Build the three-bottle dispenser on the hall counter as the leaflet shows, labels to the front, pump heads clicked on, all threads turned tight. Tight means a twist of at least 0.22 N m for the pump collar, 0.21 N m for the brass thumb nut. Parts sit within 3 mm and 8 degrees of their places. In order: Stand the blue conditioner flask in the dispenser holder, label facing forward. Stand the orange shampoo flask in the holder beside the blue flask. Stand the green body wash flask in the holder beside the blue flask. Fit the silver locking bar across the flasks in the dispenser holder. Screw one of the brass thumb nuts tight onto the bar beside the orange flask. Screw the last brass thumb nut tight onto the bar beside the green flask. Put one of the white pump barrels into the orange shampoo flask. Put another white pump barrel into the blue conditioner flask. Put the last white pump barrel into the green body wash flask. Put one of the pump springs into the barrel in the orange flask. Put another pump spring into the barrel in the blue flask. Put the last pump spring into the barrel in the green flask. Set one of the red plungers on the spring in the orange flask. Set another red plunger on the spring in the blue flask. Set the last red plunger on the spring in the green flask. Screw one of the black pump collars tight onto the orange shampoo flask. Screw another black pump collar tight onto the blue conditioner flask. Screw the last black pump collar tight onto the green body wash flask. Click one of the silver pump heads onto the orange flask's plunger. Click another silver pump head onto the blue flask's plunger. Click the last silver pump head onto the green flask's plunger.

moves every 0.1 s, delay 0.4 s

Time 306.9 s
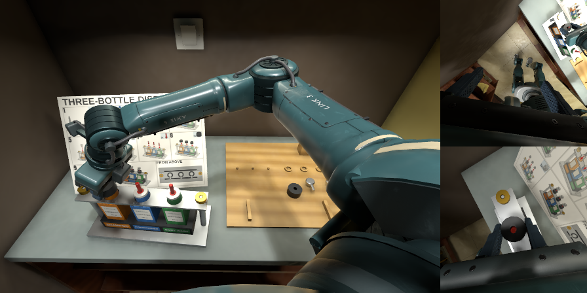C541 R430599325459590513529500596042e524542341 L405504255499600500582501557110e403479186 E465541

R500504500500500499500
R501504500
hold
R500500500500500500500
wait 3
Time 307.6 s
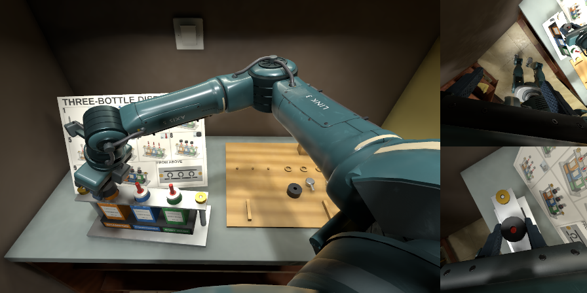C541 R430599325460591513529499596042e524541341 L405504255500600500582501557110e403479185 E465541

hold
R499501500
R499502500
R500503500
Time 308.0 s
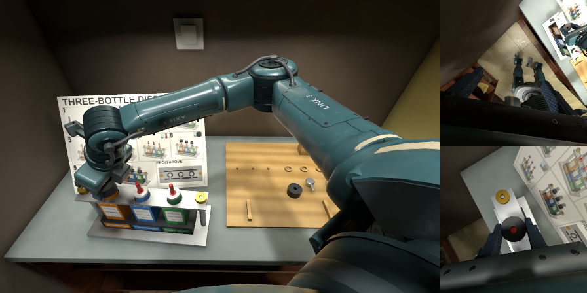C541 R430599325460591513529499596042e524541341 L405504255500600499582501557110e403479185 E465541

hold
R500504500
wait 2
R500503499
R499503500
hold
R499503501
R500503501
R501503500
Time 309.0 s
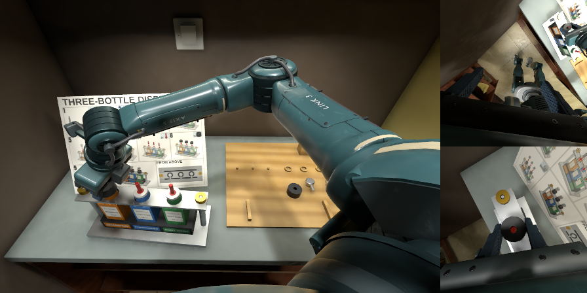C541 R430599325460591514529499596042e524541341 L405504255500600499582501557110e403479185 E465541

hold
R501503500
R501503499
R501504498
R500504498
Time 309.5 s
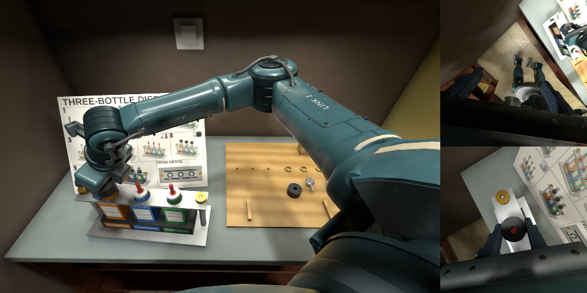C541 R430599325459590513529499596042e524541341 L405504255500600500582501557110e403479185 E465541

R499503498
hold
R498504499
R498503499
R498503500
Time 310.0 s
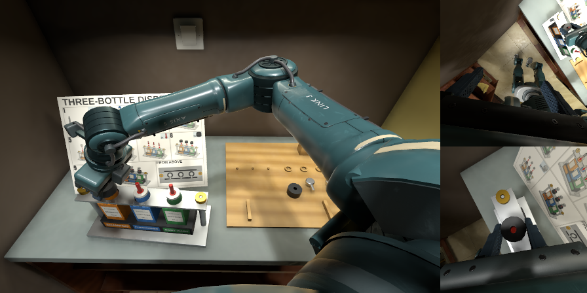C541 R430599325460590514529498596042e524541341 L405504255500600500582501557110e403479185 E465541

hold
R498503501
hold
R498503501
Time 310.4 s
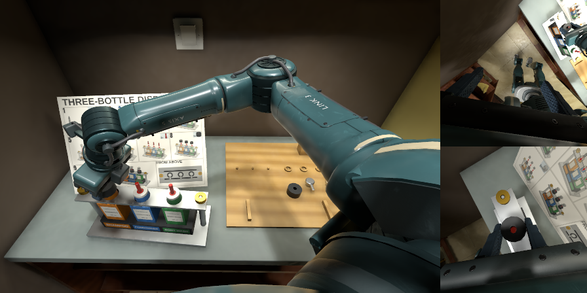C541 R430599325460591514529498596042e523541341 L405504255499600500582501557110e403479185 E465541

R499503502
R500503502
hold
R501503501
R502503501
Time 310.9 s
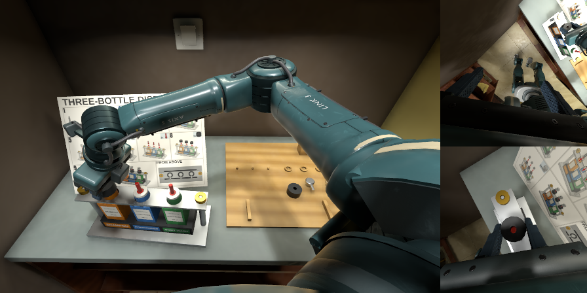C541 R430599326460591513529499596042e523541341 L405504255499600500582501557110e403479186 E465541

R503503500
R503503499
R502503498
R502504498
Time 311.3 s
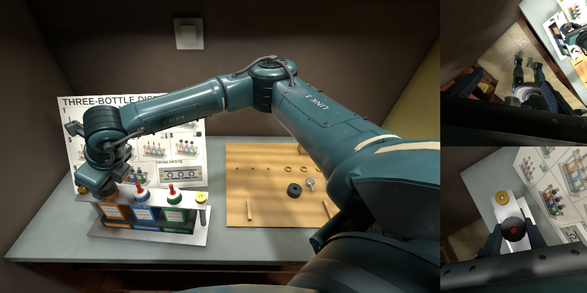C541 R430599326460591513529499596042e524541341 L405504255500600500582501557110e403479185 E465541

R502504498
R502504497
R501504496
hold
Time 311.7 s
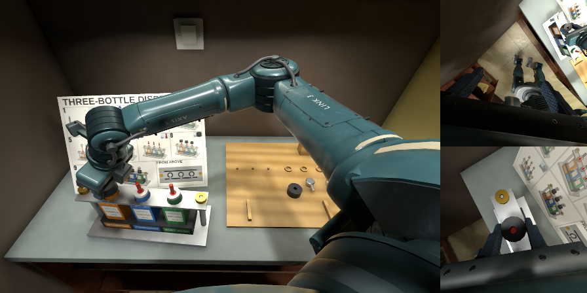C541 R430599326459590513529499596042e525542341 L405504255500600500582501557110e403479185 E465541

R501504499
hold
R501503499
hold
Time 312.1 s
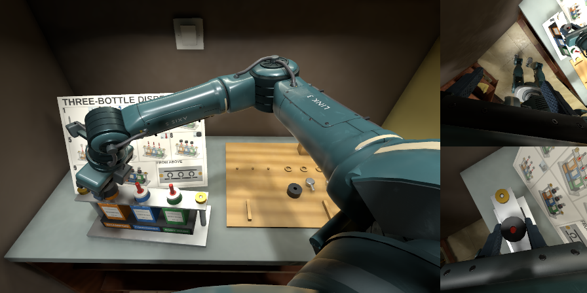C541 R430599325459590514529498596042e524541341 L405504255500600499582501557110e403479185 E465541

R500503499
R499504498
R499503496
R498503496
R497504496
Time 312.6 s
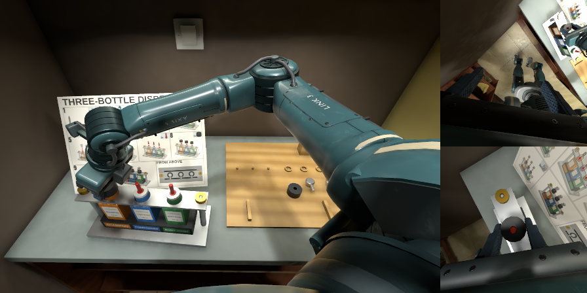C541 R431599325459590514529499596042e524541341 L405504255500600499582501557110e403479185 E465541

R496504497
R495503496
hold
R496503496
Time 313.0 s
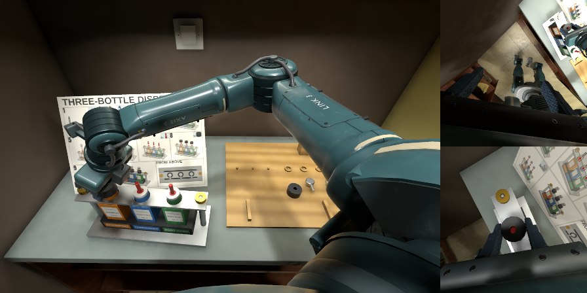C541 R430599325460590514530498595042e524541341 L405504255499600499582501557110e403479185 E465541

R497502497
R499502498498500501500
R500503498
R501503499499501500500
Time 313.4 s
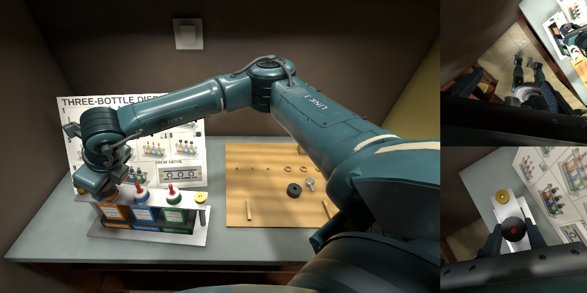C541 R430599325461591515530498595042e523541341 L405504255499600499582501557110e403479185 E465541

R501503499499501500500
R501503500
R501503500
R501503500
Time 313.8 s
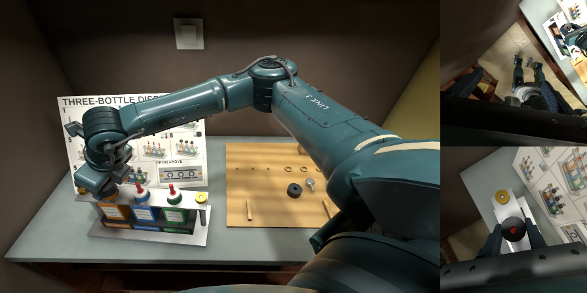C541 R430599325460590514531499595042e524541341 L405504255500600499582501557110e403479185 E465541

hold
R500503501
hold
R500504501
R499504502
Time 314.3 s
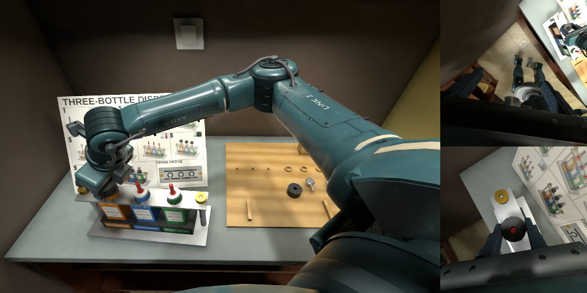C541 R430599326460590514531499595042e524542341 L405504255500600500582501557110e403479185 E465541

R500504502
R500503502
R500500501
R500500500
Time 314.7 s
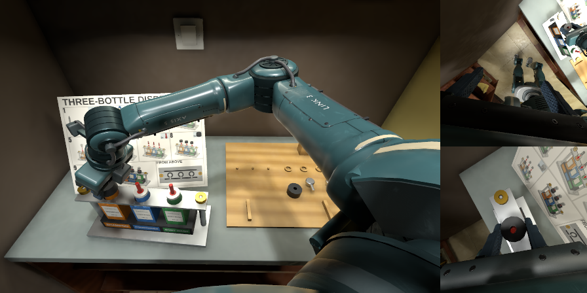C541 R430599326460590514531499595042e524542341 L405504255499600500582501557110e403479186 E465541

R500502500
R500503500
R500504500
R500504501
R500505500
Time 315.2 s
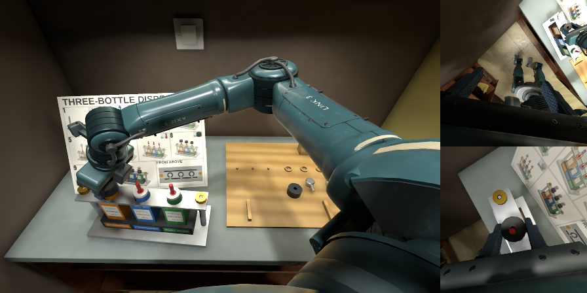C541 R430600326460591514531500595042e524542341 L405504255500600500582501557110e403479185 E465541

R500505500500500499500
R500504500499500499500
hold
R501503499498500499500
